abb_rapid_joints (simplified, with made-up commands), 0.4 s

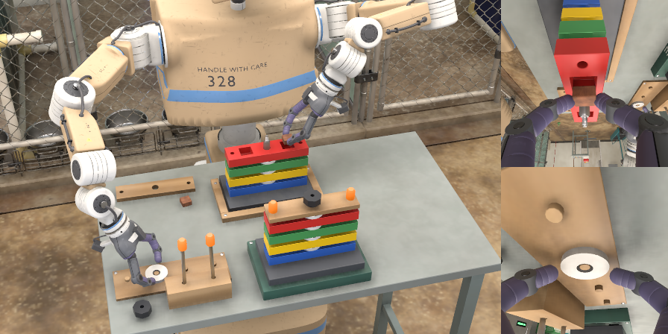R joints 101 37 -115 57 -54 37 -39, 545 -308 879, 17 46 -87, -94 34 0, 50, tips 0 -34 133, 0 33 133. L joints 125 37 -102 126 -44 21 15, 318 59 1032, 1 -57 -82, 100 2 0, 20, tips 0 19 145, 0 -18 146. Torso joints 446. Base. Camera 1748 -357 2168, -75 17 -64, 22 97 -1
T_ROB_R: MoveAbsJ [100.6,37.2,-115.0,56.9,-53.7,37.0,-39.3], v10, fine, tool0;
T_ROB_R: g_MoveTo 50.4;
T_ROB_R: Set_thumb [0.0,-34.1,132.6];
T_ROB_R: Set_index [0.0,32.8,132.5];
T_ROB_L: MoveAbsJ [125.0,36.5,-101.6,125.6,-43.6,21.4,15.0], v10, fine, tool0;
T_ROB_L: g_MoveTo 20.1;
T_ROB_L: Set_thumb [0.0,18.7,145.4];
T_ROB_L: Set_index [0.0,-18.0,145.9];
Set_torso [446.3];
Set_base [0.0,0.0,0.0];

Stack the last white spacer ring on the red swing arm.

T_ROB_R: MoveAbsJ [99.3,37.0,-114.9,56.2,-52.7,36.7,-39.5], v30, fine, tool0;
T_ROB_R: g_MoveTo 45.7;
T_ROB_R: Set_thumb [0.0,-32.3,133.4];
T_ROB_R: Set_index [0.0,28.3,129.6];
T_ROB_L: MoveAbsJ [123.5,36.5,-102.2,126.2,-43.3,19.5,14.3], v30, fine, tool0;
T_ROB_L: g_MoveTo 5.2;
T_ROB_L: Set_thumb [0.0,11.9,143.4];
T_ROB_L: Set_index [0.0,-7.8,142.4];
Set_base [0.3,0.2,0.0];
